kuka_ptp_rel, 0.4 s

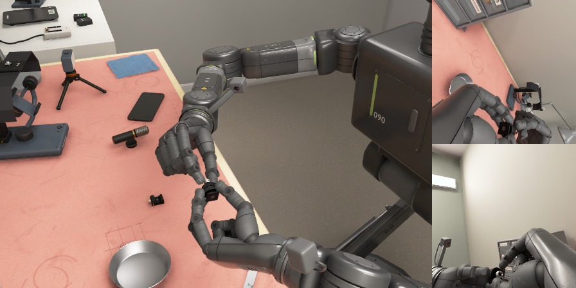R joints 87 27 -76 89 -10 0 135, 592 100 221, 7 95 -30, 73 16 66, 6, tips 15 32 124, 15 62 125, 6 44 74, -10 40 66, -21 39 59. L joints 72 50 -51 89 128 -42 71, 594 130 214, -8 -97 23, -84 19 51, 14, tips 14 -31 124, 24 -59 126, 6 -61 125, -10 -43 56, -22 -42 51. Torso joints 210. Camera 771 526 616, -34 -74 -58, -91 42 0

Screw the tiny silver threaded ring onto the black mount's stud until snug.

R: PTP_REL {A1 -10.26, A2 -8.03, A3 17.34, A4 -13.14, A5 -10.51, A6 26.38, A7 -22.57}
R: GRIP(0.0)
R: SET_thumb({thumb_x 1.3, thumb_y 9.4, thumb_z -2.1})
R: SET_index({index_x 1.6, index_y -9.4, index_z -2.2})
R: SET_middle({middle_x 0.3, middle_y 0.0, middle_z -2.5})
R: SET_ring({ring_x 0.1, ring_y 0.0, ring_z -1.4})
R: SET_little({little_x -0.4, little_y 0.0, little_z -1.5})
L: GRIP(0.2)
